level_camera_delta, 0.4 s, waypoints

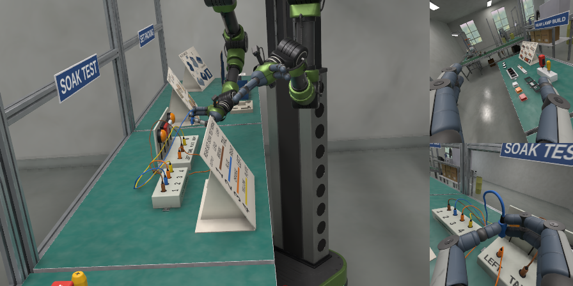R -145 550 1929, -87 3 -49, -47 -33 82, 4, tips 0 -9 125, 12 12 130, -12 12 130. L 97 279 1247, -23 7 -97, -87 43 24, 126, tips 0 75 145, 12 -74 147, -12 -74 147. Base. Camera 1556, -3 32 95, 100 9 0

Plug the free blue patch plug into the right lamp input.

R505509545497502504496t500516489i500485491m500484490 L499500500 B500500500
